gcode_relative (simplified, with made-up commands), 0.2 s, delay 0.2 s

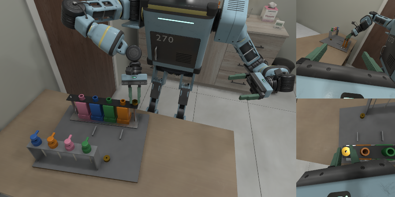R 463 -90 960, 55 21 -81, 36 -93 0, 24. L 331 324 1052, 38 -92 -7, -92 -39 8, 110. Base. Camera 1041 139 1560, -70 -20 -69, -30 95 3

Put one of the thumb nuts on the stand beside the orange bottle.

T1 G91 G1 X0.0 Y-0.2 Z2.1 A0.0 B0.0 C0.0 S14.0
